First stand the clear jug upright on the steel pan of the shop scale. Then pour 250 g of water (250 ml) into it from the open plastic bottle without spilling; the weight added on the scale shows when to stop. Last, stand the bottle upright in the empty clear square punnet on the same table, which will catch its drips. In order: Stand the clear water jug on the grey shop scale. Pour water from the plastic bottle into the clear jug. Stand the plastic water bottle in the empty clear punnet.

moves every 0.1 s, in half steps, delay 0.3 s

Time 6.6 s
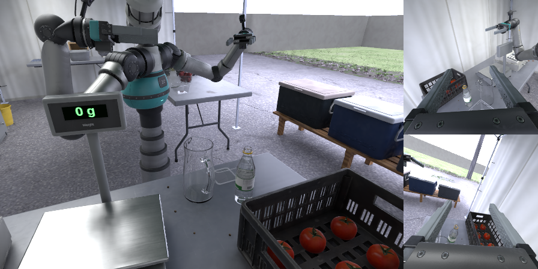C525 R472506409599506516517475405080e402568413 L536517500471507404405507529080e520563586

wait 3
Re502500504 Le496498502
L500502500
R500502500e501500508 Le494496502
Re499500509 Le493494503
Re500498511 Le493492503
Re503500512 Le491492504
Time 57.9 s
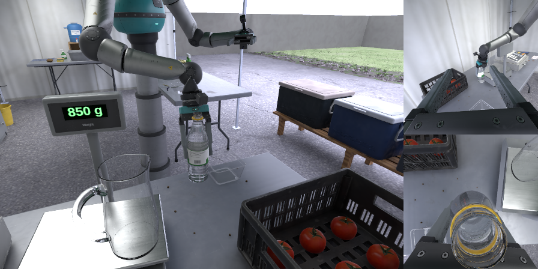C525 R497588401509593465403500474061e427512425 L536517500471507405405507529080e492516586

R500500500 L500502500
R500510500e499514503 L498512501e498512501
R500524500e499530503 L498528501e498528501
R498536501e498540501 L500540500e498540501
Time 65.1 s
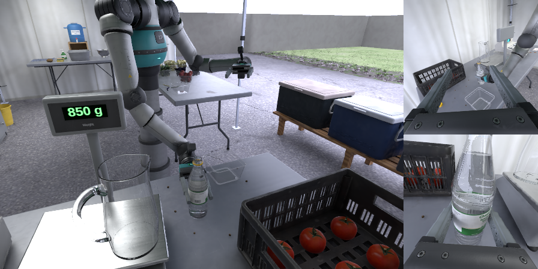C525 R498624395525524406403500474061e440558451 L536550500471507405405507529080e492548586

hold
hold
hold
R501496502 L500498500
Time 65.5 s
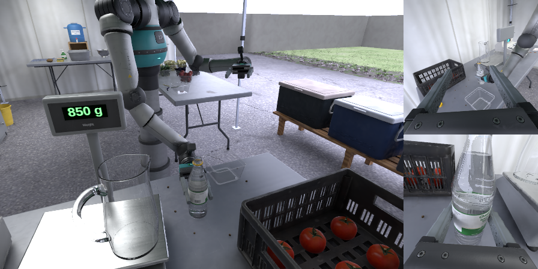C525 R498624395525524406403500474061e439558451 L536550500471507405405507529080e492548586

R501488502e499492498 L500492500e500492500
R500476500e499478498 L500478500e500478500
R500462500e499464498 L500464500e500466500
R500450500e491458495 L501454502e501458502
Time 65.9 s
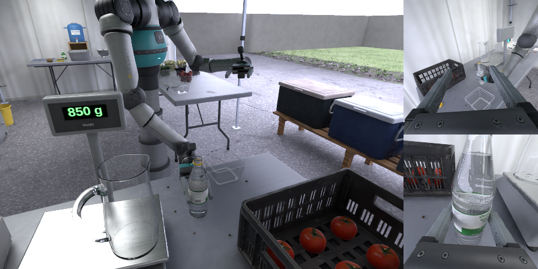C525 R498624395525524406403500474061e439558450 L536549500471507405405507529080e492548586

R500446500e488458492 L501448502e501456502
R498452501e493458494 L498454501e499458503
R498458501e499458498 L498460501e498460501
R501458502e501460502 L500462500e498460501
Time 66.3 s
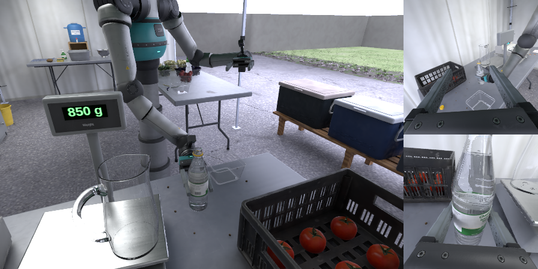C525 R498615395525524406403500474061e438551450 L536541500471507405405507529080e493542586

R503456501e497460499 L500458500e500460500
R501458502e497460499 L500458500e500460500
R497460499e500460500 L500462500e498460501
R498458501e500460500 L500462500e498460501
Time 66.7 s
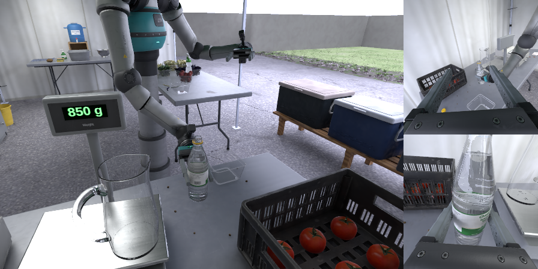C525 R498605395525524406403500474061e438542449 L536531500471507404405507529080e493532586

R501458502e500460500 L499460503e498460501
R500462500e503460501 L499462503e498460501
R500470500e509460507 L500470500e497462497
R501480502e512472508 L500484500e497474497
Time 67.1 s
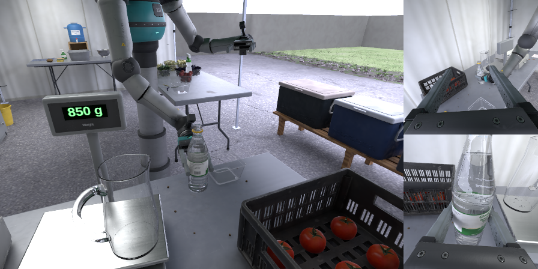C525 R498596395525524406403500474061e437533449 L536522500471507404405507529080e493524586

hold
R500498500
hold
hold
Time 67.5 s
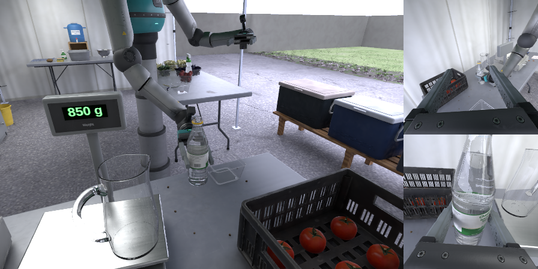C525 R498591395525524406403500475061e439525450 L536517500471507405405507529080e492516586

hold
R497496499501502502500
R495494498503506503500
R489490494508510503500
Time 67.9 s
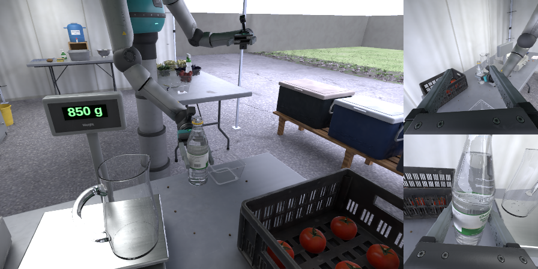C525 R498591395525524406403500474061e439525450 L536517500471507405405507529080e492516586

R484486492512514504500
R476482488516520506500
R475478487518524508500
R472476485519526509500
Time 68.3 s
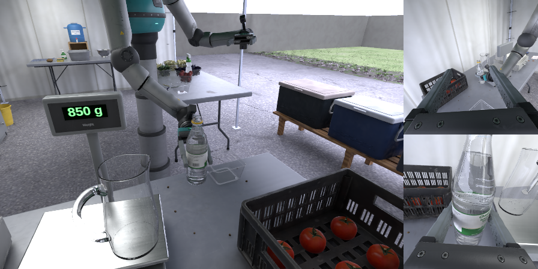C525 R496590394519529406402499480061e438525449 L536517500471507405405507529080e492516586

R471476488519528509500
R471476488521528509500
R473474487521526509500
R471474488519526509500
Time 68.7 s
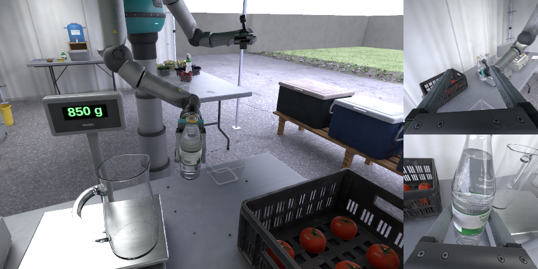C525 R491586391499543410400494498061e434524444 L536517500471507405405507529080e492516586

R472474490519528509500
R472474490521528509500
R474474489521526509500
R472474490519526509500
